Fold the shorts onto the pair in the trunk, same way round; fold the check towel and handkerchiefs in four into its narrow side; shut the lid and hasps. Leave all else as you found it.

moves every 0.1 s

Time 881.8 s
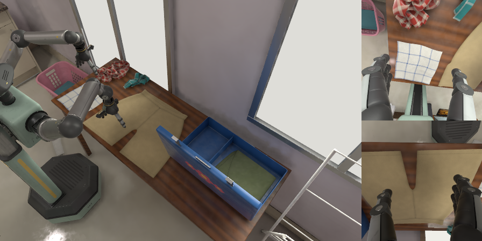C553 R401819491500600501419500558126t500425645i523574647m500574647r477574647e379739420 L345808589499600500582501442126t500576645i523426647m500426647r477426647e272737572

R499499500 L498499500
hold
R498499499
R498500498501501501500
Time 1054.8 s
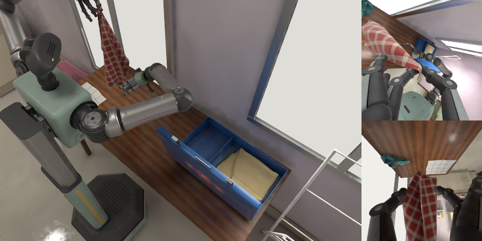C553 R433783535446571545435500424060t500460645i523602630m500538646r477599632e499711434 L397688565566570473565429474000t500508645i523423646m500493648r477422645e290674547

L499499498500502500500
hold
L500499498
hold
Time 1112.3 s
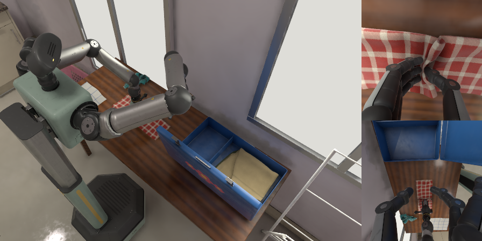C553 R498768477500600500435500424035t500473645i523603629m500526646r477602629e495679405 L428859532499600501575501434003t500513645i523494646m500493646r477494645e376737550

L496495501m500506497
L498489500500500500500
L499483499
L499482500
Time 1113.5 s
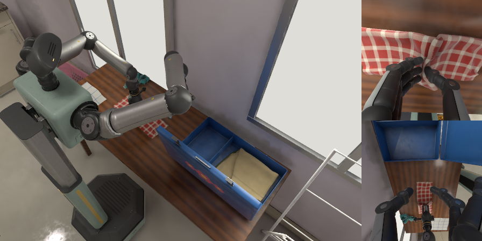C553 R499768477500600500435500424035t500473645i523603629m500526646r477602629e495679405 L428845532500600500575501434002t500513646i523494646m500494645r477494645e373728555

hold
L498499500
L498498500
L499495500
L499491500
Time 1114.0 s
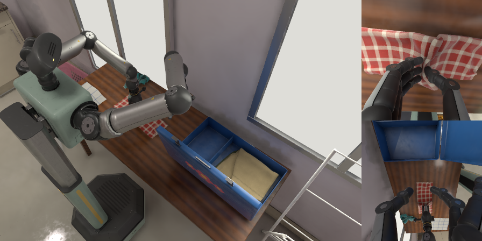C553 R498768477500600500435500424035t500473645i523603629m500526646r477602629e495679405 L428844532500600500575501434002t500513646i523494646m500494645r477494645e373727555

L499486500
L499481500
L498477500
L498474500
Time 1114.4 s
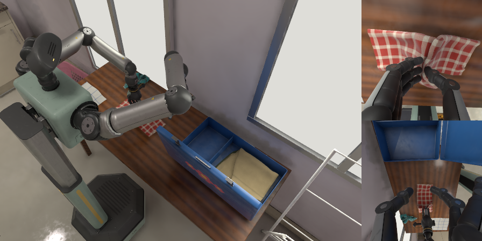C553 R499768477500600500435500424035t500473645i523603629m500526646r477602629e495679405 L428837532500600501575501434002t500513646i523494646m500494645r477494645e372722556

L499470499
L498468500
L498467500
L499468500
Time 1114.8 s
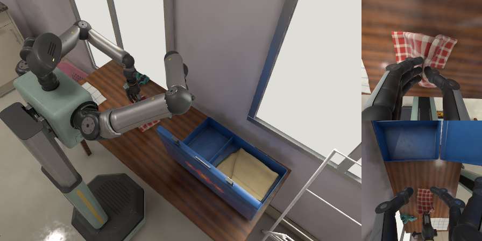C553 R499768477500600500435500424035t500473645i523603629m500526646r477602629e495679405 L428823532500600501575500434002t500513646i523494646m500494645r477494645e369714558

L499470500
L499471499
L498472500
L498473500e497482499
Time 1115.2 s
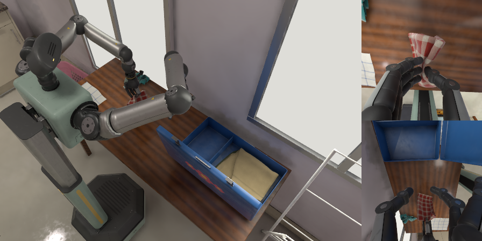C553 R499768477500600500435500424035t500473645i523603629m500526646r477602629e495679405 L428810532500600501575501434002t500513646i523494646m500494645r477494645e367706558

L498474499
L499475499
L499476500499496500500
L499477500499492500500e496483498
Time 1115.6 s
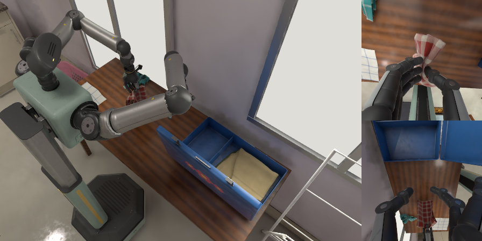C553 R499768477500600500435500424035t500473645i523603629m500526646r477602629e495679405 L428798532500600500578500437002t500513646i523494646m500494645r477494645e365699558

L498479500500491500500e498478495
L498481499500490500500e498483496
L499484499500489500500
L499488500500490500500
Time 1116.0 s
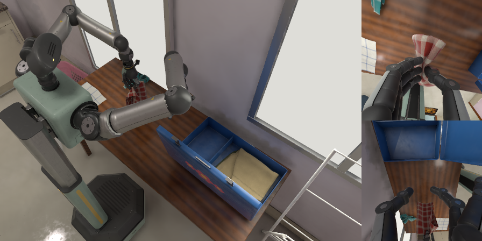C553 R498768477500600500435500424035t500473645i523603629m500526646r477602629e495679405 L428791532500600500586500448002t500513646i523494646m500494645r477494645e363692557

L499490500500490500500
L499491500500490500500e500491497
L498492499500490500500e501487495
L498492498500490500500e500491497
